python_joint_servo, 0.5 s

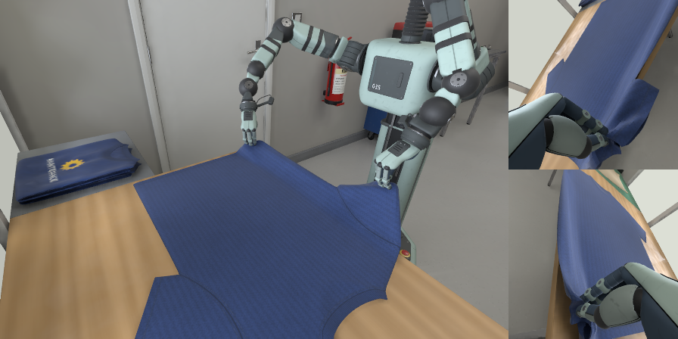R joints 119 40 30 90 13 -25 -79, 546 -224 56, -10 0 -100, 62 78 -6, 0, tips 13 30 105, 18 42 105, 5 43 106, -11 38 102. L joints 141 -10 -34 124 -44 7 -23, 461 254 114, -8 0 -100, -96 26 8, 0, tips 11 -33 104, 18 -40 105, 3 -40 105, -10 -38 103. Torso joints 685. Base. Camera 1072 566 517, -48 -71 -52, -83 56 0
right.servo_j([2.083, 0.693, 0.530, 1.568, 0.233, -0.431, -1.374])
right.gripper.move(0.000)
right.move_thumb(0.013, 0.030, 0.105)
right.move_index(0.018, 0.042, 0.105)
right.move_middle(0.005, 0.043, 0.106)
right.move_ring(-0.011, 0.038, 0.102)
left.servo_j([2.457, -0.177, -0.590, 2.165, -0.773, 0.127, -0.396])
left.gripper.move(0.000)
left.move_thumb(0.011, -0.033, 0.104)
left.move_index(0.018, -0.040, 0.105)
left.move_middle(0.003, -0.040, 0.105)
left.move_ring(-0.010, -0.038, 0.103)
torso.move(0.685)
base.move(0.000, 0.000, 0.000)

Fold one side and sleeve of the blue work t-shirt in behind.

right.servo_j([2.033, 0.608, 0.554, 1.383, 0.247, -0.593, -1.331])
right.move_thumb(0.017, 0.066, 0.085)
right.move_index(0.015, 0.021, 0.094)
right.move_middle(0.004, 0.032, 0.100)
right.move_ring(-0.010, 0.039, 0.103)
left.servo_j([2.432, -0.159, -0.560, 1.817, -0.738, -0.151, -0.163])
left.move_thumb(0.017, -0.065, 0.086)
left.move_index(0.015, -0.021, 0.094)
left.move_middle(0.005, -0.029, 0.099)
